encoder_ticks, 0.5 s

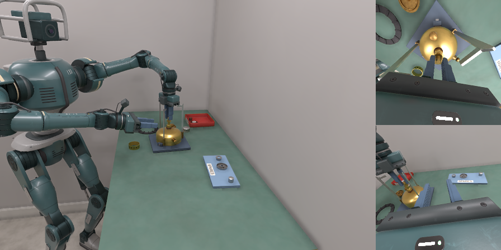R joints 89 25 -103 98 -3 -19 -85, 561 97 202, 58 79 -21, 81 -59 0, 40. L joints 115 51 -120 89 -74 81 106, 503 313 151, 0 0 -100, 95 -30 0, 17. Torso joints 407. Base. Camera 1127 -662 590, -43 82 -38, 88 48 4
3059,2331,881,3164,2010,1826,1078,40,3357,2628,686,3064,1205,2968,3250,17,407,0,0,2048

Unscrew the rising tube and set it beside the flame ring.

3059,2332,882,3165,2009,1826,1078,40,3322,2638,740,3065,1177,2994,2477,17,408,0,0,2048
